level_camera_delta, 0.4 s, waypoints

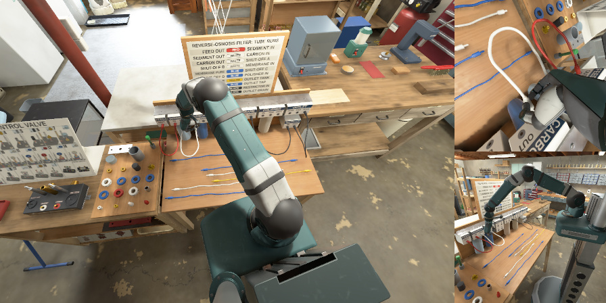R -178 779 636, 47 81 36, -82 55 -17, 3, tips 20 32 109, 19 54 109, 7 45 63. Base. Head -18 58. Camera 980, 0 85 53, 100 0 0

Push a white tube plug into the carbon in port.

R499502504494498496497t501520486i505480485m500500500 B500500500
